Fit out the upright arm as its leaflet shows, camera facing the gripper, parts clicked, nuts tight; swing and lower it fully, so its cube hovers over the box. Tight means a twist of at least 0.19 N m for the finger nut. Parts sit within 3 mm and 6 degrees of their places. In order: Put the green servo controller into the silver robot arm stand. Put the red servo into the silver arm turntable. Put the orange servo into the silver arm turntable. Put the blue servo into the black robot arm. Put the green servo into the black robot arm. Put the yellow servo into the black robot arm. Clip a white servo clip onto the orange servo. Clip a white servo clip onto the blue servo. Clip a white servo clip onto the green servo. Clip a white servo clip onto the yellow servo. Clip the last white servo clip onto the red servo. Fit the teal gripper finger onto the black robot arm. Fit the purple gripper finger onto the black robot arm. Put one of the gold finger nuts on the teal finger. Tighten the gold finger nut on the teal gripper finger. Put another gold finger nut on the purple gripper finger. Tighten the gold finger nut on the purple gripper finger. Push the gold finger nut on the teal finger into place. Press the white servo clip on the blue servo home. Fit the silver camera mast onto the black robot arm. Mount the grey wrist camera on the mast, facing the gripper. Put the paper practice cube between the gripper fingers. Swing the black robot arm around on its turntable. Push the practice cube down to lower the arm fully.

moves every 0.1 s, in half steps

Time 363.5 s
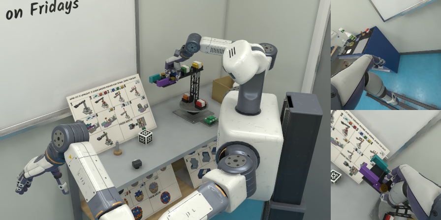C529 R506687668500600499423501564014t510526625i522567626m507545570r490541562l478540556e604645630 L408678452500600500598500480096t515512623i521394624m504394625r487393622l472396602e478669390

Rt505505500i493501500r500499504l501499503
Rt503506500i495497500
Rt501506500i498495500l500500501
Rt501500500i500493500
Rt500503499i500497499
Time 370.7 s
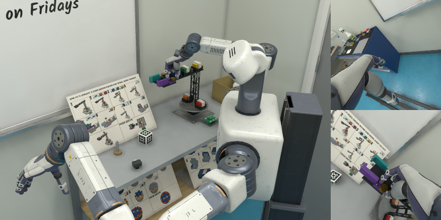C529 R506687668500600499423501564002t500535625i530559625m507545569r490541562l479541556e604645630 L408678452500600500598500480096t515512623i521394624m504394625r487393622l472396602e478669390

Rt511513498i493487496
Rt511507500i494491498
Rt511507499i495492497
Rt511507499i494492497
Rt512508498i494492496
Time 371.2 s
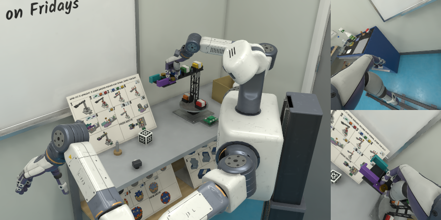C529 R506687668500600499423501564003t504534625i526559626m507545569r490541562l479541556e604645630 L408678452500600500598500480096t515512623i521394624m504394625r487393622l472396602e478669390

Rt513509497i494492496
Rt513510497i494491496
Rt512511496i494490496
Rt511512496i495489496
Rt510513496
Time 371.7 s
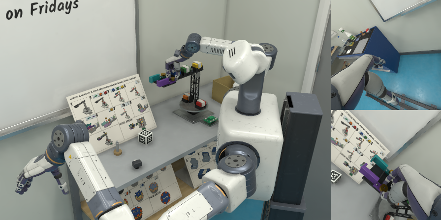C529 R506687668500600499423501564009t513530625i516563625m507545569r490541562l479541556e604645630 L408678452500600500598500480096t515512623i521394624m504394625r487393622l472396602e478669390

Rt504500500i498502500
Rt502497500i499505500
Rt500496500i499505500
Rt496497500i503503500
Rt490500500i510500500
